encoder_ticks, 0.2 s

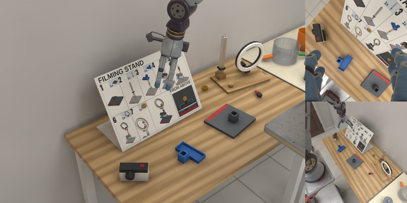R joints -33 29 113 5 26 72, 653 310 311, 16 15 -98, 72 -69 1, 126, tips 18 -74 147, 18 74 147, -18 74 147, -18 -74 147. Torso joints 554. Camera -223 996 1030, 65 -47 -60, -60 -80 -2
1676,2376,3332,2110,2343,2863,126,18,-74,147,18,74,147,-18,74,147,-18,-74,147,554

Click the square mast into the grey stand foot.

1691,2365,3366,2104,2297,2867,126,18,-71,147,18,72,147,-18,72,147,-18,-72,147,554
